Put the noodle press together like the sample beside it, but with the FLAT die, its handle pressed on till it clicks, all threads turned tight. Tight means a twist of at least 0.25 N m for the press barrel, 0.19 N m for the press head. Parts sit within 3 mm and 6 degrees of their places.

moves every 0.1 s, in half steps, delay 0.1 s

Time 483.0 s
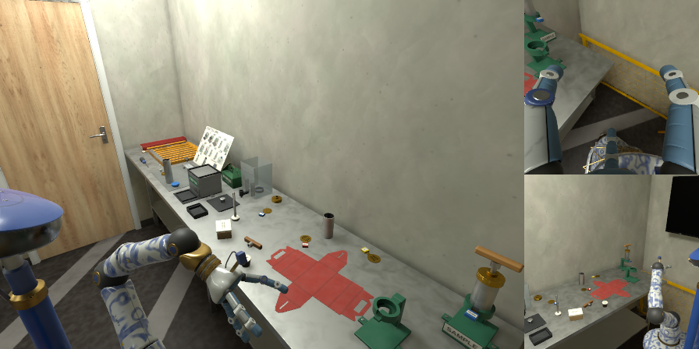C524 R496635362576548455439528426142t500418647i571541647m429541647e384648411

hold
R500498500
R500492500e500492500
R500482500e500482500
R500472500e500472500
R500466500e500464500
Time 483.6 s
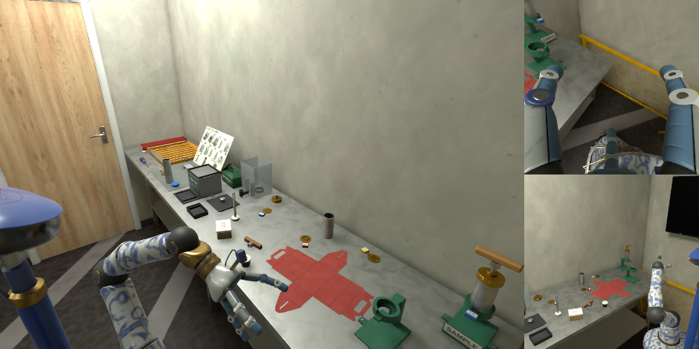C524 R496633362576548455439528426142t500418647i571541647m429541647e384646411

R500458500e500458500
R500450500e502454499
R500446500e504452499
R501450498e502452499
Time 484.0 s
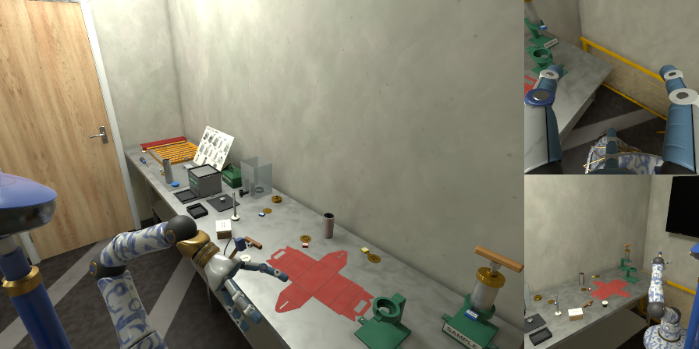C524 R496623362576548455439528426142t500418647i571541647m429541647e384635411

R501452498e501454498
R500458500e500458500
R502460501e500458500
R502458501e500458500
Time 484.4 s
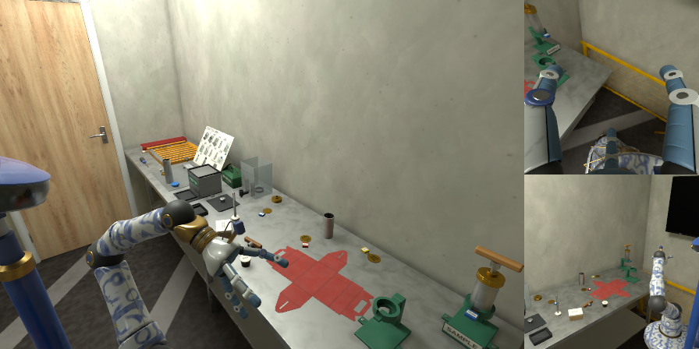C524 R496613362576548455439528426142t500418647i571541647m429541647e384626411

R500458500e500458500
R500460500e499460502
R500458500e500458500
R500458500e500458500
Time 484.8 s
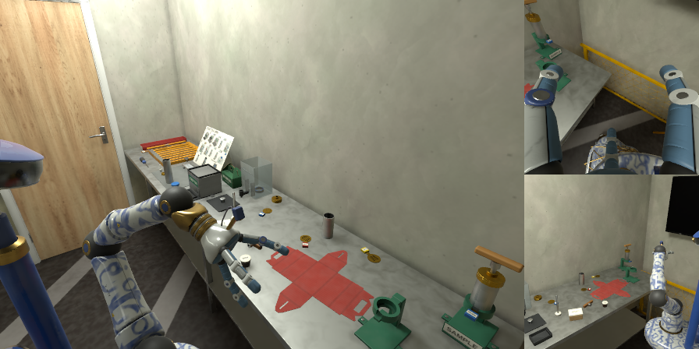C524 R496604362576548455439528426142t500418647i571541647m429541647e384617411

R500458500e500458500
R500460500e500458500
R500458500e500458500
R500458500e500458500
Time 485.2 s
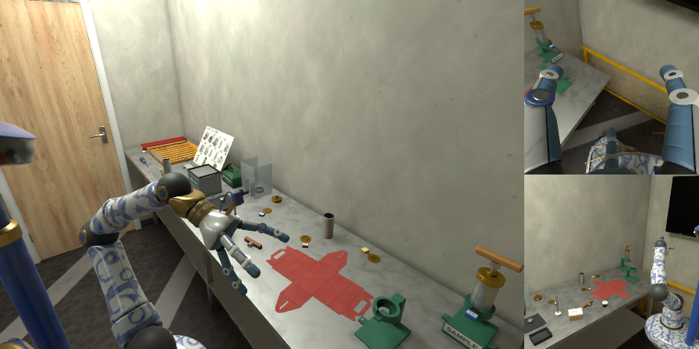C524 R496597362576548455439528426142t500418647i571541647m429541647e384611411

R500456500e500456500
R501456498e500456500
R501458498e500458500
R500458500e500458500
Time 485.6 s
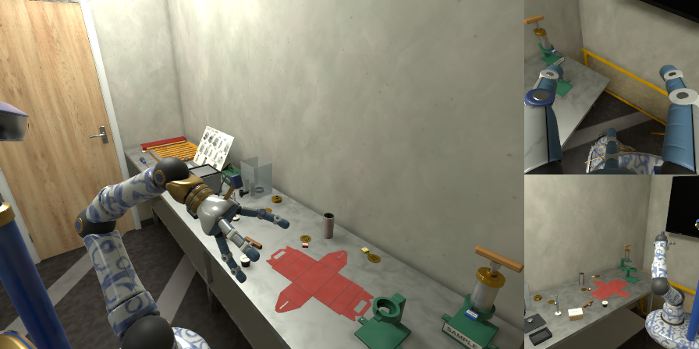C524 R496587362576548455439528426142t500418647i571541647m429541647e384599411

R500454500e500456500
R500456500e500456500
R502458501e500458500
R502458501e500458500
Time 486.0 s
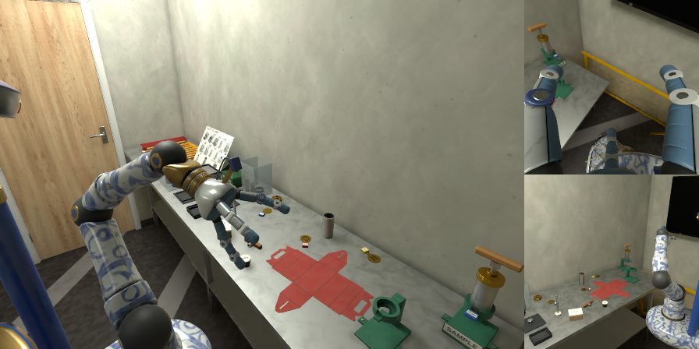C524 R496578362576548455439528426142t500418647i571541647m429541647e384590411

R500458500e500458500
R500458500e500458500
R500458500e500458500
R500462500e498460501
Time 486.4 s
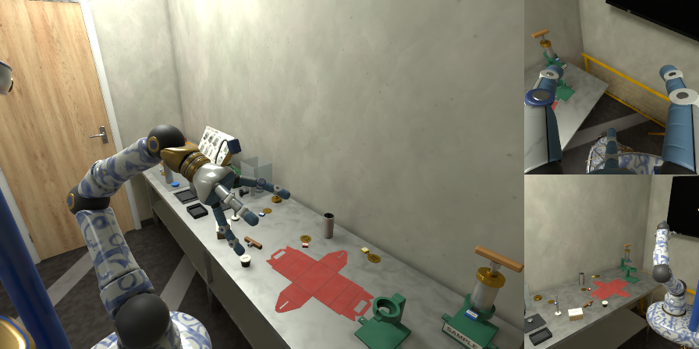C524 R496569362576548455439528426142t500418647i571541647m429541647e384582411

R500470500e495464503
R500480500e498474501
R500488500
R500496500
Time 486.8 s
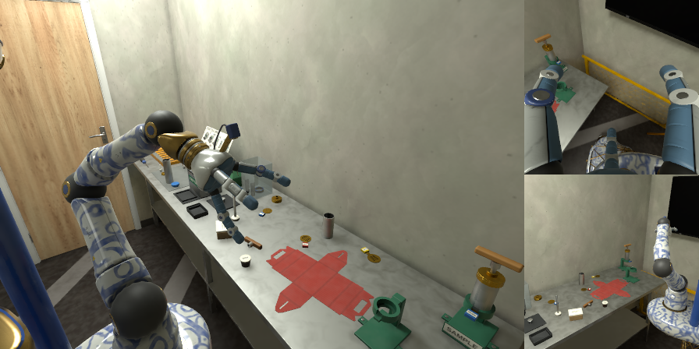C524 R496563362576548455439528426142t500418647i571541647m429541647e383576411

hold
hold
hold
B502501497
B508502489
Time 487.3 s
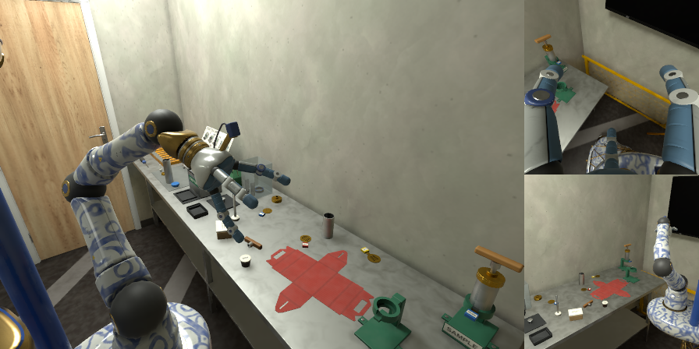C524 R496563362576548455439528426142t500418647i571541647m429541647e384576412

B517504477
B526506465
B534508455
B540509447
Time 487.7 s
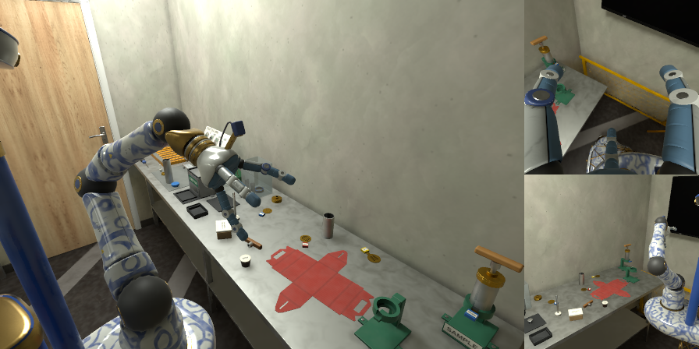C524 R499563364573548451434528430142t500418647i571541647m429541647e389576420

B544510441
B546510439
B545510439
B543510442
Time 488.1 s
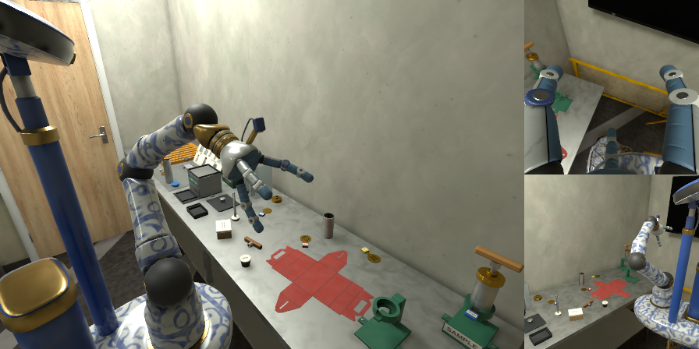C524 R507563369562548438422528443142t500418647i571541647m429541647e413576447

B539509447
B533508456
B525506466
B517504477
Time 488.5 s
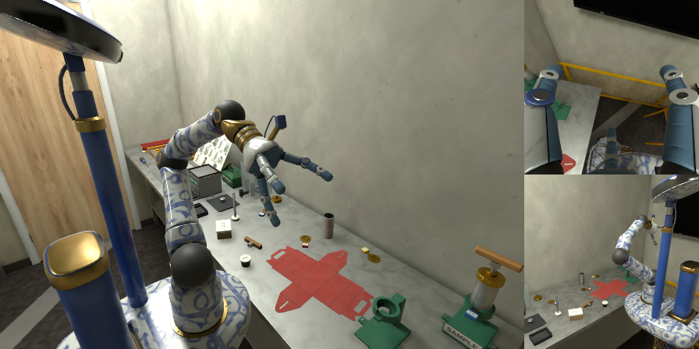C524 R514563372554548430416528454142t500418647i571541647m429541647e428576459

hold
hold
hold
hold
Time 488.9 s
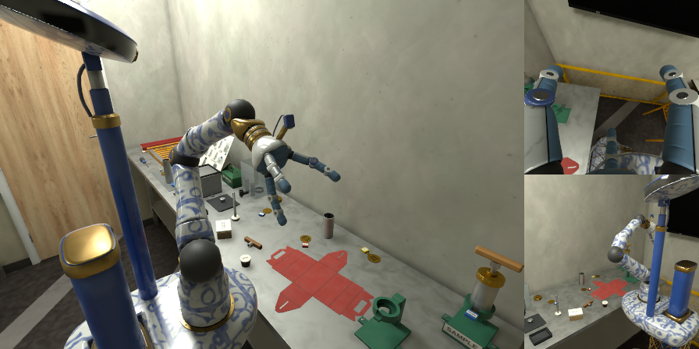C524 R516563372551548428414528458142t500418647i571541647m429541647e434576462

hold
hold
hold
R509504507498490508500t500505500i496498500m504498500
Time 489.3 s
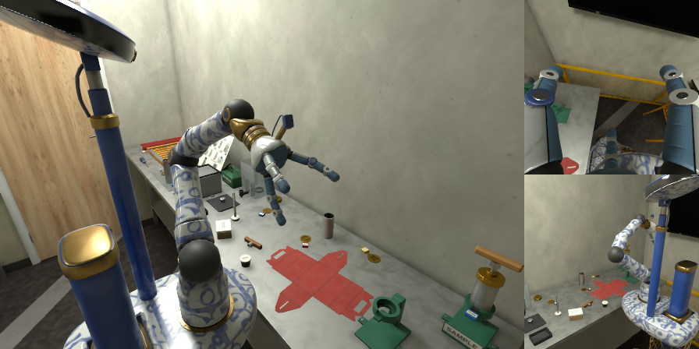C524 R516563372551548428414528458142t500418647i571541647m429541647e434576462

R517510515493478517500t500510500i491495500m509495500
R525516523489464526500t500511500i490494500m510494500
R533522530483454533500t500510500i491495500m509495500
R540526534479444538500t500507500i491495500m509495500
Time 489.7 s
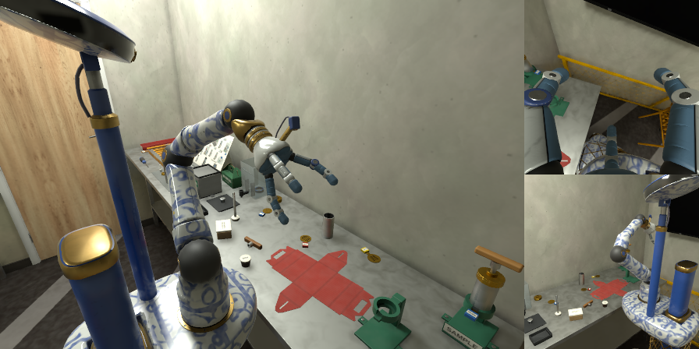C524 R519565375555550434418516444128t500428647i562536647m438536647e429574459

R548528538475436539500t500505500i491495500m509495500
R551530541473432538500t500505500i491495500m509495500
R550530543471432538500t500506500i491495500m509495500
R552532543470432535500t500507500i491494500m509495500
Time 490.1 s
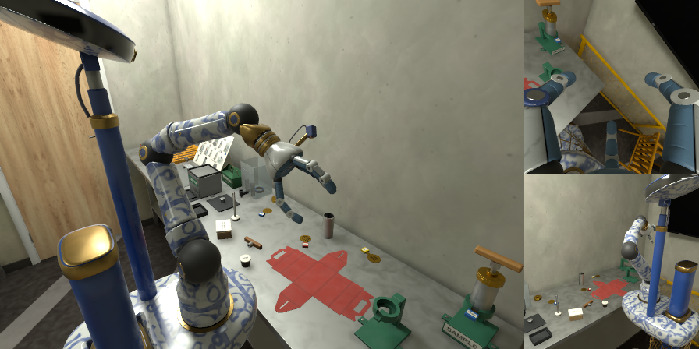C524 R529571383566557451450485415106t500436647i552530647m448530647e418565444

R555534542466432532500t500508500i491494500m509494500e502454424
R559536543465430528500t500508500i490494500m510494500e522462450
R560536546465428528500t500508500i490494500m510494500e535466470
R560538547464428525500t500508500i490494500m510494500e544468477
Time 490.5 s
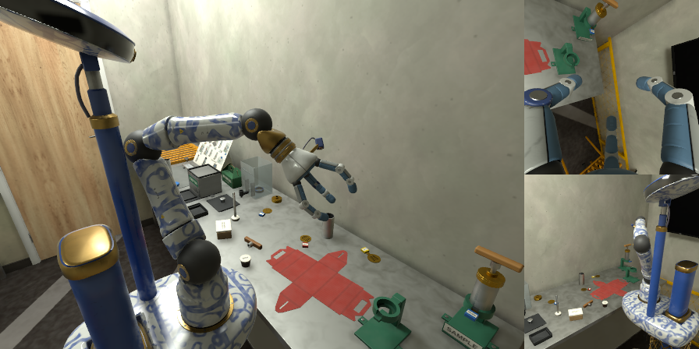C524 R542579394571565472508453412079t500447647i539522647m461522647e421553428

R560540547463428523500t500509500i495498500m505497500e549468474
R561544550461426520500t500512499i496498499m504498499e552462454
R562546552462426519500e558458433
R564550553462424517500t500507498i487493496m513493496e569460423
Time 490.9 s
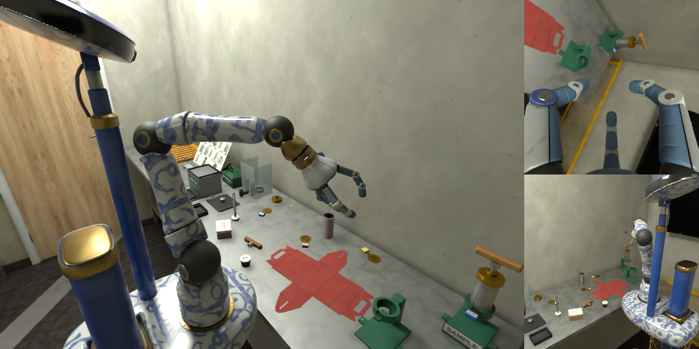C524 R554588405569572490556438446060t500459647i532518647m468518647e432546419

R565552557461424514500t500501500i499499500m501499500
R564556561462424510500t500503500i497498500m503498500
R564558563462422510500t500513497i489494496m511494496
R561560564461422508500t500500501i502501501m498501501
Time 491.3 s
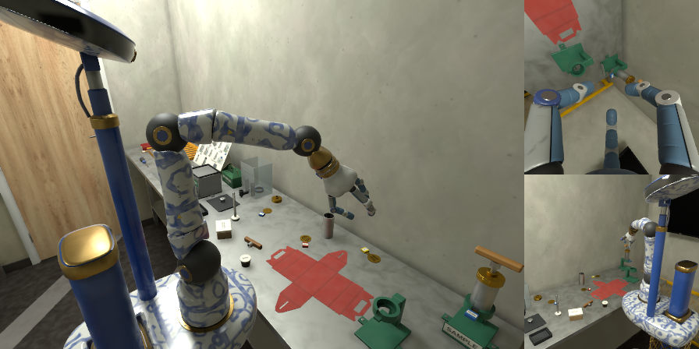C524 R567600418563578505578437502048t500464646i527515646m474515646e451540404

R561564566461422506500t500498502i506504502m494504502
R560568570462420504500t500495502
R557570572464420505500
R555572573464420503500i502501500m498501500
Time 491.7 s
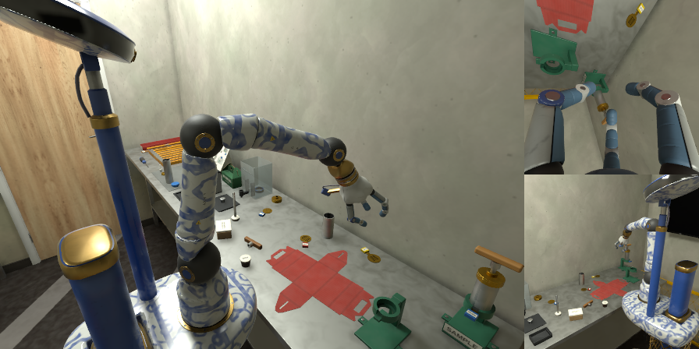C524 R578612431554583514566448554051t500465647i529517647m471517647e470541396

R552576576465420501500e629548477
R549578578465418501500
R546582575465418499500
R541584576465418499500
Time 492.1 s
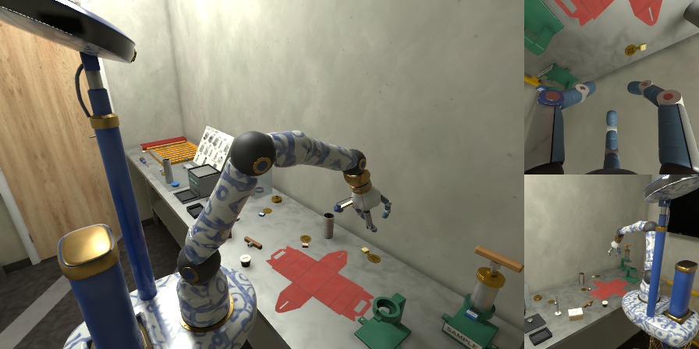C524 R588627447542589520522469592054t500465647i530518647m470518647e497550392

R537586578468418497500
R535588578469418498500
R531590577469418498500
R527592574470418496500
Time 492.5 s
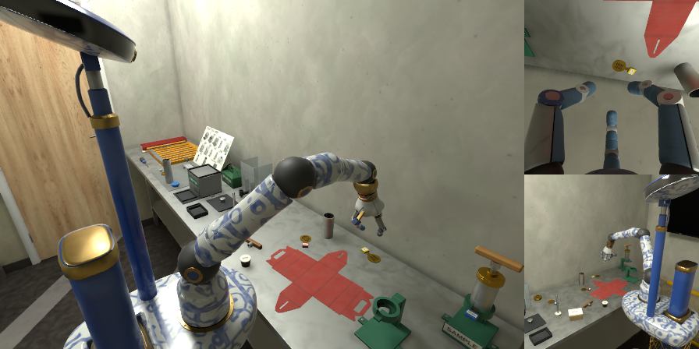C524 R595646464530593520464492593054t500465647i530518647m470518647e518568398

R524594573472416496500
R520594572474418497500
R516592569476422498500
R513580558478432498500
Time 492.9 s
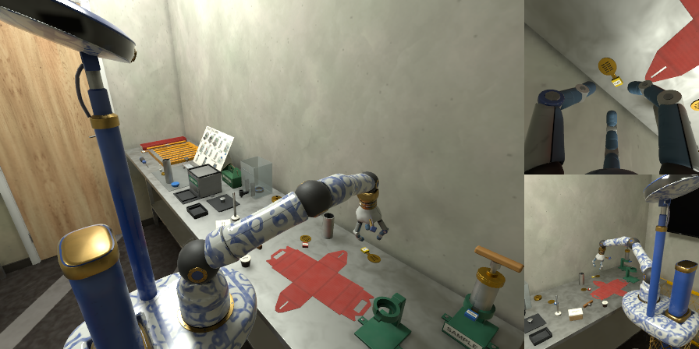C524 R600668482519597515414509550054t500465647i530518647m470518647e532596418

R509566544482444497500
R507546529488460497500
R505528518492474498500
R502514507496488499500
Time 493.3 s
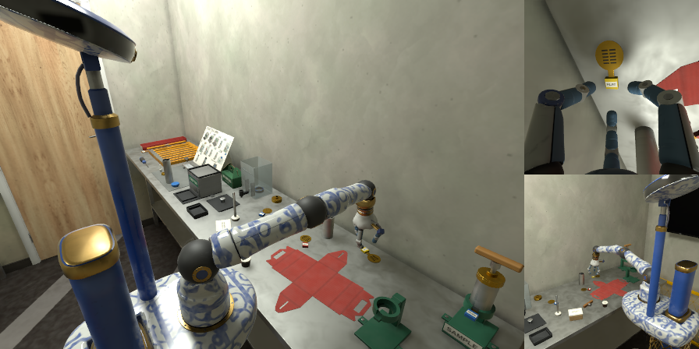C524 R601680490515598511402514516054t500465647i530518647m470518647e532609429

hold
hold
hold
hold
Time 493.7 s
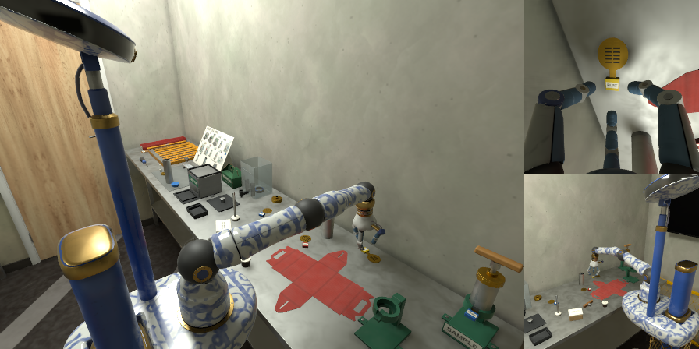C524 R601681491515598510402514510054t500465647i530518647m470518647e531612431

R500498500
hold
R501496502
hold
hold
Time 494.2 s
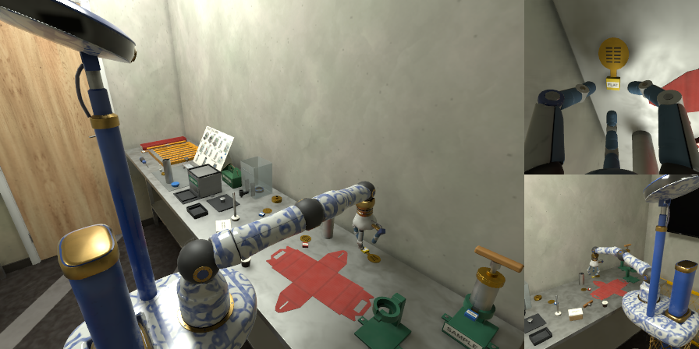C524 R602681491515598510402514510054t500465647i530518647m470518647e531612432

hold
R502518501500498500500t500505500i496497500m504497500
R504538501501496498500
R504546501t500505500i496497500m504497500
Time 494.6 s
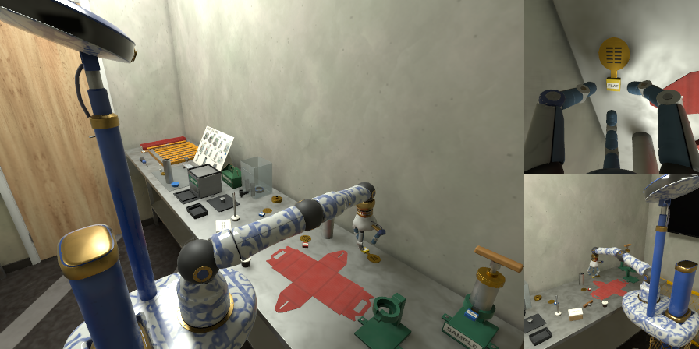C524 R602683491515598510401514509049t500468647i529516647m471517647e531613432

R502538501t500503499i496498499m504498499
R500522500t500508498i490495497m510495497
R500508500t500500501i499500500m501500500
Rt500498501
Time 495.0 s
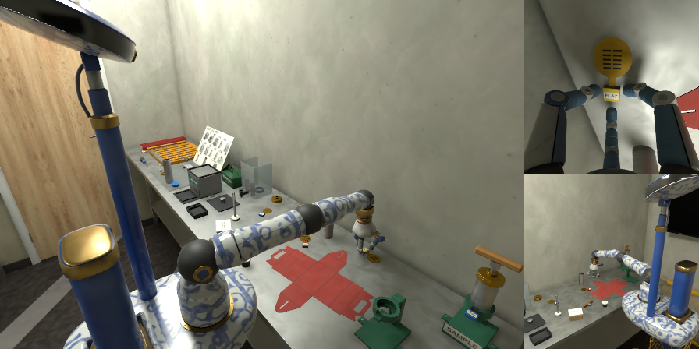C524 R602690491516598510402515509033t500475646i521512645m479512645e531617433

Rt500500501i501500502m499500502
Rt500508500i494497501m506496501
Rt500513500i491495500m510494500
Rt500513500i489494500m511494500
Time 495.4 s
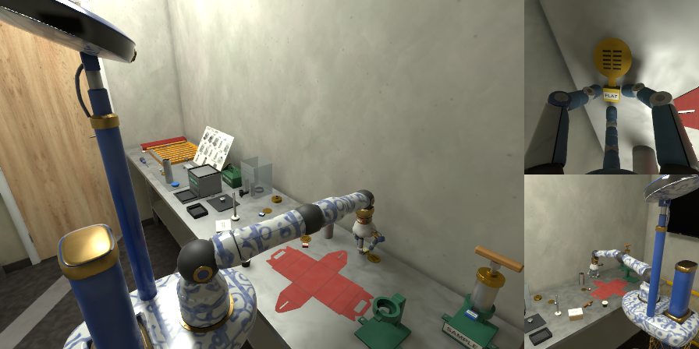C524 R602690491516598510402515509030t500477647i520512647m479512647e531617433

Rt500502498i497498498m503498498
Rt500503496i493494495m504498496
hold
Rt500509498i489493496m508496497
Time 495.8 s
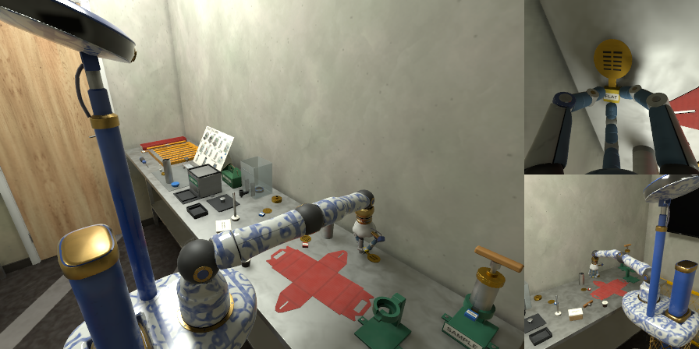C524 R602690491516598510402515509020t500482645i517511646m486508645e531617433

hold
R500502500t500509498i489493496m508496498
Rt500509496i489491494
R498504499i488491494m508496497
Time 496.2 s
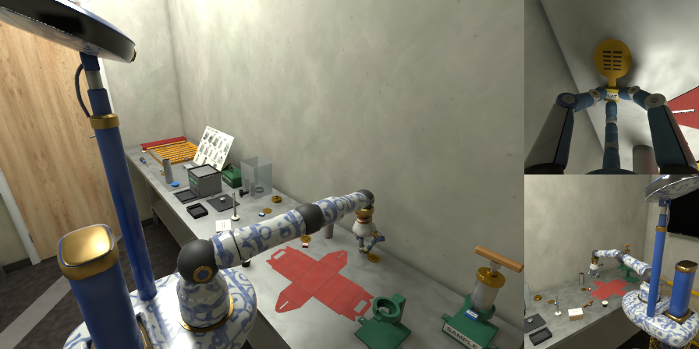C524 R602689491516598510402515509016t500483647i515511647m488506645e531616432

R490504491t500510496i487490493m509495496
R481504480t500511495i486490492m510495495
R474504472t500513494i486490492m511495494e515460446
R474504472i485489491m513495493
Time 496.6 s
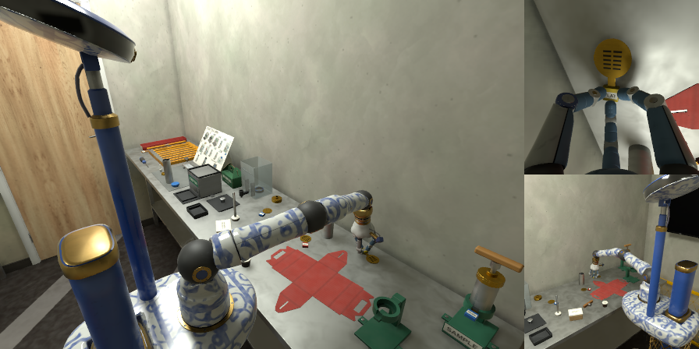C524 R600689489517598510402516509015t500482647i514510646m488505645e532612428

R474504474t500515493m514494492
R476504475i485488490
R484504481t500509495i491492494m508498495
Rt500497498i503499498m496504500
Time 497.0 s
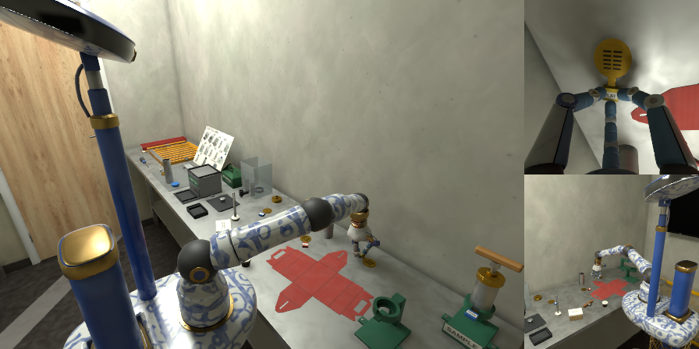C524 R595689484517598510402516509015t500482647i513510646m488505645e534604419

R499504498t500490500i511503501m488509502
Rt500488500i512504501m486510502
Rt500489501i511505501m488508502
Ri505502501m495503501
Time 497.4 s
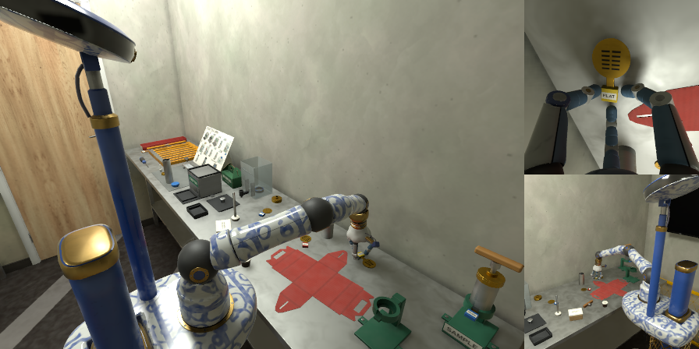C524 R595690483516598510402515509039t500471646i523513646m476514646e534604418

Rt500499501i503502501
Rt500502500
Rt500502500i502502501
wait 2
R504500501495502509500i503502501
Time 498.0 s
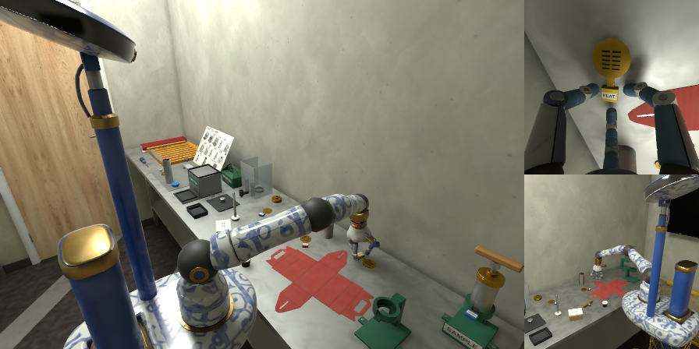C524 R595690483516598510402515509042t500471647i524514646m474515647e534604418

R507500504489504516500
R507506506488504520500i501500500
R503508503489504516500i499499500
R500506500493502509500
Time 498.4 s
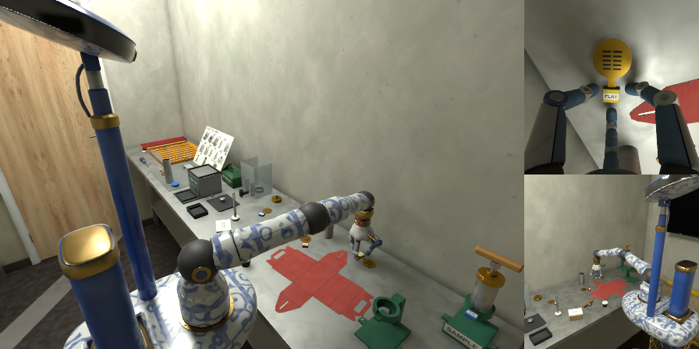C524 R596691484504600503401504511043t500471647i526515647m475515647e532615429

hold
Ri499500500
Rt500503500i497499500m503498500
Rt500508500i493496500m508496500
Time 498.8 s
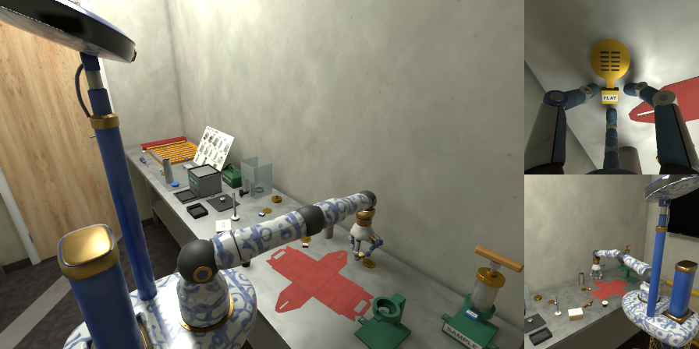C524 R595691484503600502401503510041t500472647i525514647m475514647e532617431

Rt500512500i489494500m511494500
Rt500512500i489494500m511494500
Rt500503499i499499499m504498499
Rt500505496i492494495m506497496
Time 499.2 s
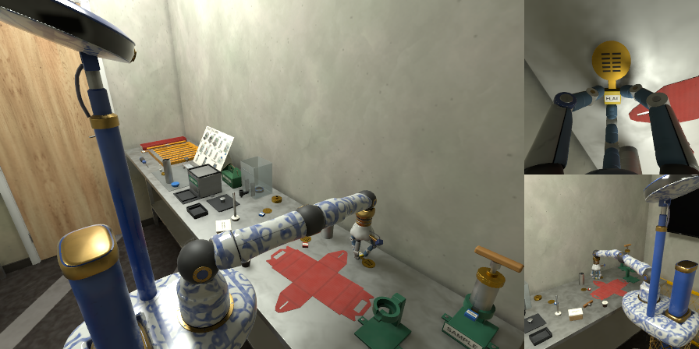C524 R595690484503600502401503510025t500479648i519512648m484510648e532617431

Rt500511493i485490490m512493491
Rt500515492i481488489m516491490
Rt500510496i488491494m509495495
hold
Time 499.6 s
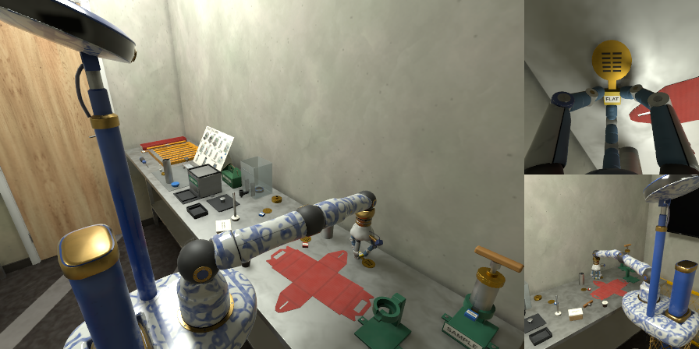C524 R595691484503600502401503510023t500480646i518511646m485509645e532617431

hold
Rm509496496
hold
hold
Ri489490494
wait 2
R501478498500502500500
R501452498502506499500i489489494
R498428493507524491500
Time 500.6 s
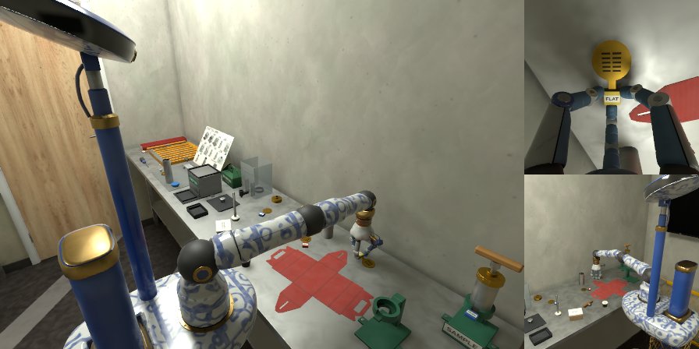C524 R595690484503600502401503511024t500479646i518511646m485509645e532616431

R496420484512544487500t500511495i488488493
R492426475520560481500t500513494i486488491m511495494
R491438471527568478500t500514493i484487490m512494493
R487448465531572479500t500515493i483486489m513493493e468392427
